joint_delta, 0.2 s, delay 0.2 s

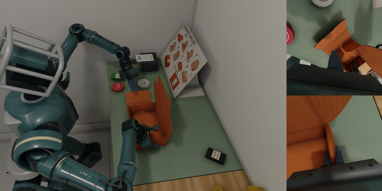R joints 84 39 -94 115 -132 79 -99, 506 -123 24, 57 0 -82, 1 -100 1, 9. L joints 117 62 -118 110 114 -58 79, 456 209 97, 16 -43 -89, 59 -68 44, 0. Torso joints 255. Base. Camera 312 -721 991, 15 69 -71, 98 -21 1

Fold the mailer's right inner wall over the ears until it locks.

R496497493500476501512497 L405520558384610479160501
